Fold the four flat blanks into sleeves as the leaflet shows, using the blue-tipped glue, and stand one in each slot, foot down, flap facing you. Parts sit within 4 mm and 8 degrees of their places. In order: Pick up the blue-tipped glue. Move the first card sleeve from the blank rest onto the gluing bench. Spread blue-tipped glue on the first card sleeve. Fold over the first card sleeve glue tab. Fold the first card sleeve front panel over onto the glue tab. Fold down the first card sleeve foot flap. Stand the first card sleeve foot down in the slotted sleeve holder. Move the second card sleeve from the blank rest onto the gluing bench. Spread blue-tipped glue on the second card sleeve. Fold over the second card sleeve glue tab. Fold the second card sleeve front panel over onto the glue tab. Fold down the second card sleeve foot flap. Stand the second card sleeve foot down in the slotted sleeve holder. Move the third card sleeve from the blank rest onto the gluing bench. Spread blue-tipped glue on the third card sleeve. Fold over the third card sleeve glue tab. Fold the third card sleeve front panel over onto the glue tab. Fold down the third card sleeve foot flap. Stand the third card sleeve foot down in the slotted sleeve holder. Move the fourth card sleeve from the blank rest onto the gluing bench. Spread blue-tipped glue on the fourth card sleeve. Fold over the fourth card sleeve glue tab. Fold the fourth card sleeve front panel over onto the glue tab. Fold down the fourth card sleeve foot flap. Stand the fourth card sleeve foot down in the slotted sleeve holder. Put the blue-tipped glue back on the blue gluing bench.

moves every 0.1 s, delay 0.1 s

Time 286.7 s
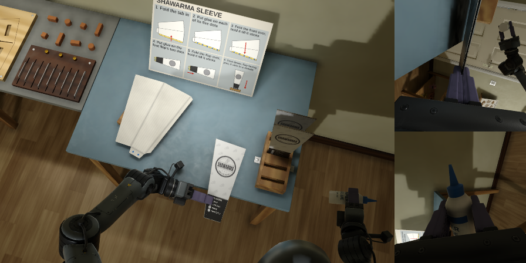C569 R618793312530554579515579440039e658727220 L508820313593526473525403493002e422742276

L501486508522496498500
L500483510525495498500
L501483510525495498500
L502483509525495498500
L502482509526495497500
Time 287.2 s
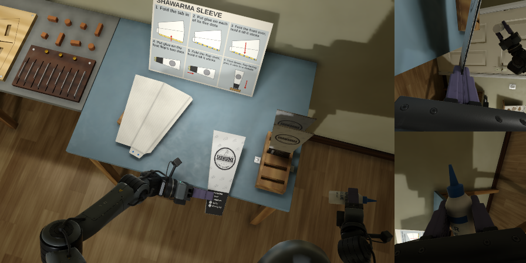C569 R617793312530554579515579440039e658726220 L508814317595530489524411461002e411738272

L501482509526495497500
L500482509525495498500
L501482509525495498500
L501482509525495497500
L501481508525495497500
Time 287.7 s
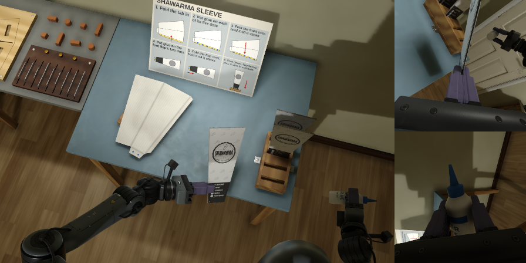C569 R618793312530554579515579440039e658726220 L509803322596525514527442423002e402736265

L501481508525495498500
L501481509525495498500e497501496
L501481508525495497500e499503497
L501480508526495497500
L501482507524495498500
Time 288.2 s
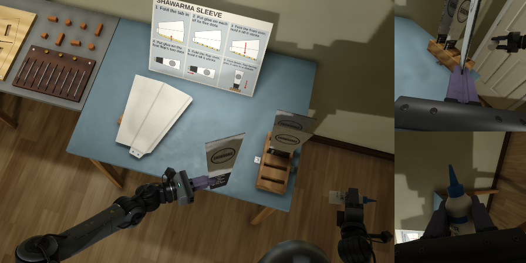C569 R618793312530554579515579440039e658727220 L510793327595511531532479408002e400737263

L501489504514497498500
L500496501505499499500
hold
hold
B500501499
